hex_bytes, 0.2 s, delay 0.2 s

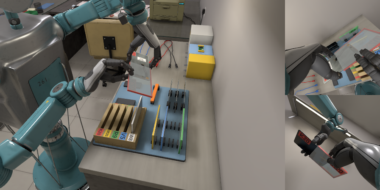R -43 349 510, 98 21 5, 21 -98 5, 1, tips 17 41 123, 23 57 124, 5 56 124. L -10 352 592, -37 93 0, -93 -37 -2, 65, tips 15 -8 124, 21 -88 125, 4 -88 125. Base. Camera 586, 0 65 76, 100 0 0

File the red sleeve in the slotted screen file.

800800800800800800FFF8008008008008008008008008008008008008008008002A97F481F8027F37F07FB8007E6801800800800
